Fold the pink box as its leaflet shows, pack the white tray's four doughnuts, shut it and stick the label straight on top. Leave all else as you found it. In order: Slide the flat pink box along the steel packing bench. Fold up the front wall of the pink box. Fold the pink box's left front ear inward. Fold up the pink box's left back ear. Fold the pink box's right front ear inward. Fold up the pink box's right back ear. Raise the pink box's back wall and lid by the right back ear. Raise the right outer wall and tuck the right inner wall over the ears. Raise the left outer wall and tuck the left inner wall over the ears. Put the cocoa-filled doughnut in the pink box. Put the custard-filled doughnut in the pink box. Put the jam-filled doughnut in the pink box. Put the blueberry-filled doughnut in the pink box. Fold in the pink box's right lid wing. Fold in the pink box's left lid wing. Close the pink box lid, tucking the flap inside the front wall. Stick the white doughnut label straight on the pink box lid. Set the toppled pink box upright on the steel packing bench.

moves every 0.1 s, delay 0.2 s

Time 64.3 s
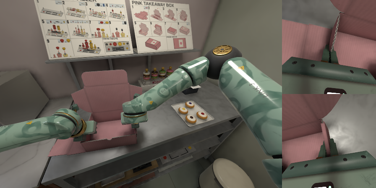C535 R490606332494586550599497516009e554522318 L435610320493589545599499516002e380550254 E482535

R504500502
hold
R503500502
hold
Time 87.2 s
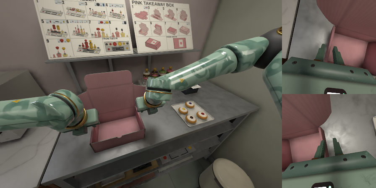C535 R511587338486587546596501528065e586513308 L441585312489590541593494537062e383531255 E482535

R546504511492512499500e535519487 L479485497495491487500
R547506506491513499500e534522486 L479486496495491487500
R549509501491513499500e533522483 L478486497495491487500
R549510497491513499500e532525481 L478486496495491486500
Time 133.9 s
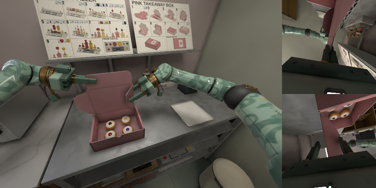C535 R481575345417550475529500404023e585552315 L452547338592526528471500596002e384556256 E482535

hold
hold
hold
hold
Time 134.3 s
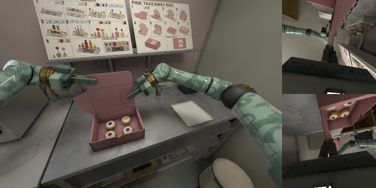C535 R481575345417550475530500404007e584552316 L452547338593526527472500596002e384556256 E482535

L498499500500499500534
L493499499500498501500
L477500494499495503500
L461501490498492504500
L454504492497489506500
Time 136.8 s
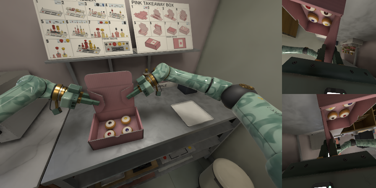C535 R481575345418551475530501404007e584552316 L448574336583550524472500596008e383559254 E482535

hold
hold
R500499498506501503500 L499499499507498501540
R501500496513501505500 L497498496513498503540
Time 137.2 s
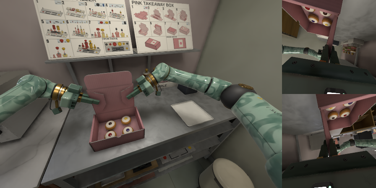C535 R481575345418551474530500405007e584551316 L448574336583550523473500596006e383559255 E482535

R502501495516500505500 L488496490516498505533
R502502495515498505500 L479493486516499505500
R501503496515498505500 L470492482515500504500
R501503496515498505500 L467489483514500504460
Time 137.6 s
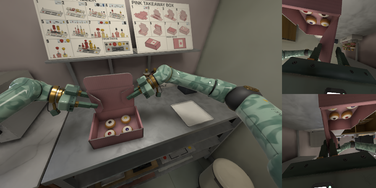C535 R481576344415549484529519406007e589554313 L445572334580549534472480594057e377561246 E482535

R501504496516499505500 L472478501511501506460
R502505497516499505500 L482469518508503508460
R502506498516498506500e510505494 L502478513507505511475
R502507498516498506500e509507494 L519493498508505513500e502488507
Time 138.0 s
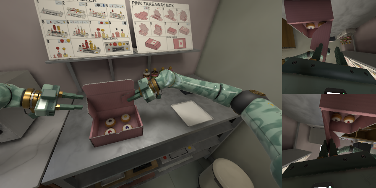C535 R482578342411545494529545415007e594556311 L431563333576549543477459588015e374558242 E482535

R501507497515499505500 L525500490509505513500
R501508498515499505500 L525500489509505513500
R501508499515499505500 L526501490509505513500
R500509499515499505500 L526500490509505513500
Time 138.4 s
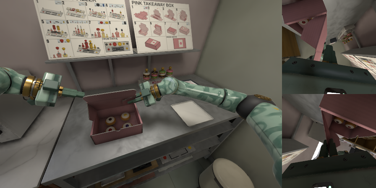C535 R482580341407538501526566429007e597560308 L441562330569558544494445583000e374554244 E482535

R500510500515499506500 L526500489509506514500
R500509500514499505500 L525500489509506513500
R500506501508499503500 L525501489509505513500
L525500489509505513500
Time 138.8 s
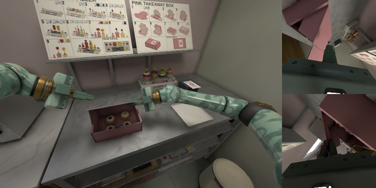C535 R482584340405530507521580444007e599566305 L450562327561564547510435575000e376551247 E482535

R500501500 L525501489509505513500
L525501489509505513500
L525501489509506513500
L523500490508505512500
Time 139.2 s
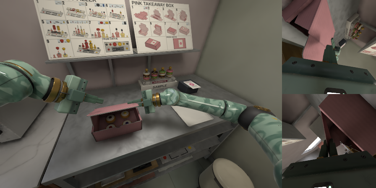C535 R482585341404528507521583448007e599567304 L461562322551568552529429564000e379547252 E482535

L515500494505503508500
L505500498
hold
hold
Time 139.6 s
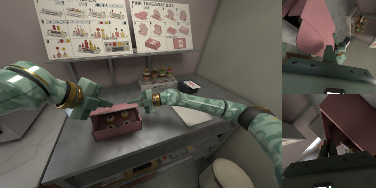C535 R482585341404528507520583449007e599567304 L469562319544570556543429555000e383544257 E482535

R500500500500500500500 L505515486
L509532475
R500501499501500501500 L505538485
L500539501
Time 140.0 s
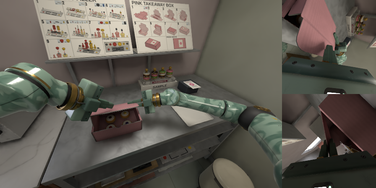C535 R482585340404528507521584449007e599568304 L471567315544570556543429555000e382548256 E482535

R500498501499501501500 L496539511
R500498499499501502500 L495536514
R501499498501501503500 L496527512
R501503496504500503500 L496514510
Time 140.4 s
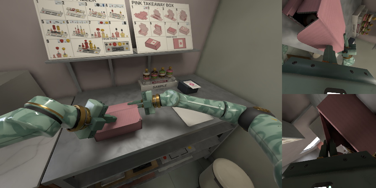C535 R482586341404527509520586452007e599568304 L471584316545570556543428555000e382559254 E482535

R501506494509499503500 L498509503
R501509493513498503500 L500505496
R501509494512498503500 L503487490
R500508495508499502500 L503468489
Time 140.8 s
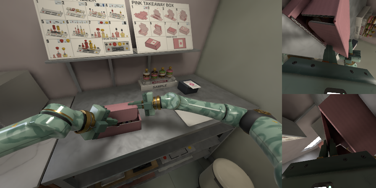C535 R483587340403521513515592463007e601572301 L470589317545570555544429555000e382562253 E482535

R500505497504500501500 L498468502
L493478519
R500502499500499500500 L488497531
R500501500500499500517 L487514532
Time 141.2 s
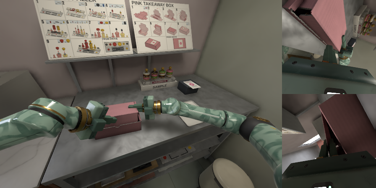C535 R483589339403518514513595471007e601576299 L470578318544570556543429555000e382554255 E482535

R502499500497499499500 L491513520
R505496499495500498505 L497506507
R517493497497500499500 L499502501
R530492496
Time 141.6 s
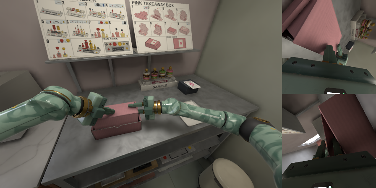C535 R483589339403519513514594468029e601575299 L466581328545570555543429555000e383557256 E482535

R541491495499500500500 L500502499
R545490496 L501504498
R538491502 L502513496
R528493510e512491490 L503521494
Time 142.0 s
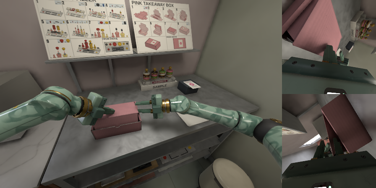C535 R497586337403520513515593465029e613571290 L466582328545570556543429555000e383558256 E482535

R523494515 L509522490
R523493515 L514518487
R524493514 L511513490
R522494513 L504509496
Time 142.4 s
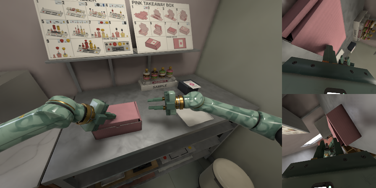C535 R510582341403520512515593465029e618567286 L468590325545570556543429555000e384563255 E482535

R512496508 L500505500
R504499503
L500501500
hold
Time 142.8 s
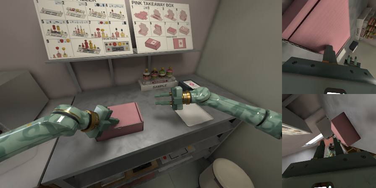C535 R517580346403520512515593465029e618566286 L470593323545570556543429555000e384565255 E482535

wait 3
R499500500
hold
R500500500
hold
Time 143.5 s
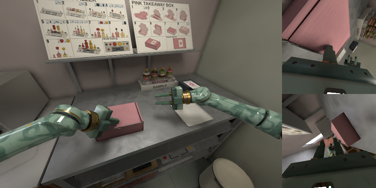C535 R517581346403520512515593465029e618566286 L470593323545570556543429555000e384565255 E482535

hold
R520501509501506498503 L500494500
R540503518501512496500 L499486500499501501500
R547503521502514495500 L498478501497504506500
R546503521502514495500 L495477502495508511500
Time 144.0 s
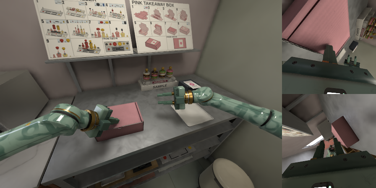C535 R526581350405523521515592465032e622562282 L470590323545571555544429555000e384563255 E482535

R546503521501514495500 L487484505493511513500
R546503521501514495500 L479493507493511513532
R546503521502514495500 L475497508493511513500
R544503521501514495500 L475498509493510513500
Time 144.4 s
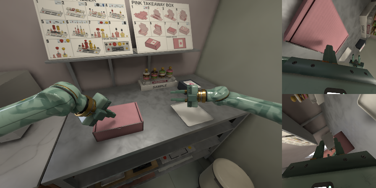C535 R546583360414530541515592464032e627552275 L464583325538583542563444553012e386551260 E482535

R538503518501512496500 L479499508494509512500
R532502515501510496500e503492494 L482500507496508510500e504492504
R529501513501509497500e502497495 L484500506496507509500
R536501516501512496500e502497494 L481499507495507510500e505495505
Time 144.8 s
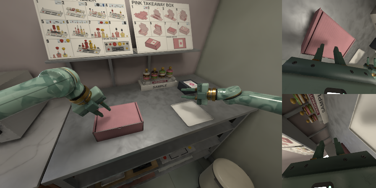C535 R564584368425534557514592463032e629544272 L454583329527592529580462546032e388545262 E482535

R543504519501514495500 L477500508494509512500e510488508
R546503521502514495500 L475500509493510514500
R546504520501514495500 L475499509493510514500
R545504521501514495500 L475500509494511514500
